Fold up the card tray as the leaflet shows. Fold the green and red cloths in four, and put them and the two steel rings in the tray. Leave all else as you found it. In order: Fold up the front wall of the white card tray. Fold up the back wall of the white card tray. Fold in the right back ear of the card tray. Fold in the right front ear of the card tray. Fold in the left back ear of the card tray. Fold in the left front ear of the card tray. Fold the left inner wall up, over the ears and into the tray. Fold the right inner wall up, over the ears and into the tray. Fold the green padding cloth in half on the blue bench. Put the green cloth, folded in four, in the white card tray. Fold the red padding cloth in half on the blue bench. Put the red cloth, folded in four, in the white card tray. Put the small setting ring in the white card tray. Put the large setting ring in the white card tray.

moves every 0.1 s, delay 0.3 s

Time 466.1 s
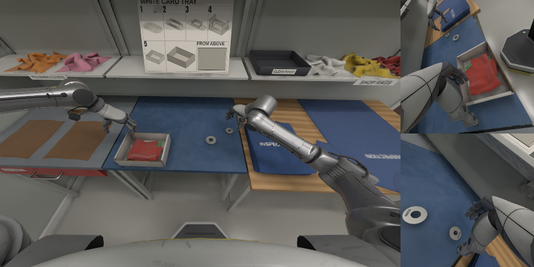C550 R546632380497600506459493591075t511506634i525596635m507597635r489596632e617604291 L404621356474597498406474476091t510503634i525395635m507395635r489395632e354534282 E500550

L502494509502490490500
L503494508503491490500
L502495504502494493500
hold
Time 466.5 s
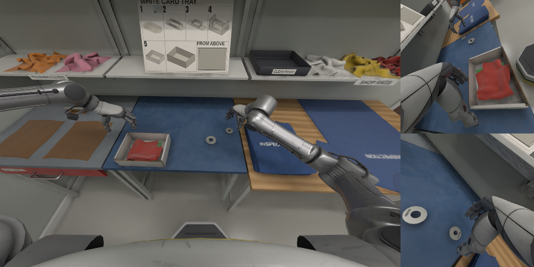C550 R546632380497600506459493591075t511506634i525596635m507597635r489596632e617604292 L405619360490599498408490462091t510503634i525395635m507395635r489395632e353534279 E500550

L501499499
hold
L502500499t500497500i500503500m500502500r500501500
L505501498500503503500t501494500i500506500m500505500r500504500
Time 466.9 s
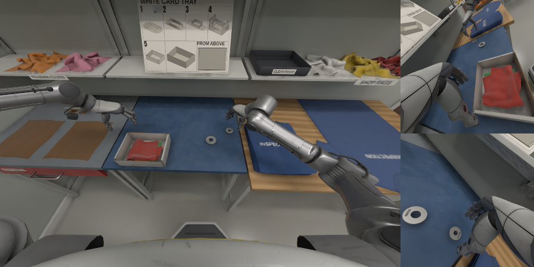C550 R546632380498600506459493591075t511506634i525597635m507597635r489596632e617604292 L406617363500600500411500454091t510503634i525395635m507395635r489395632e352535278 E500550

L509502497499507505500i500506500
L512502496498508506500t501495500i500505500m500505500r500504500
L512502497498508506500t500497500m500501500r500505500
L512502497499508505500t500489501i500506501m500503500e507500515
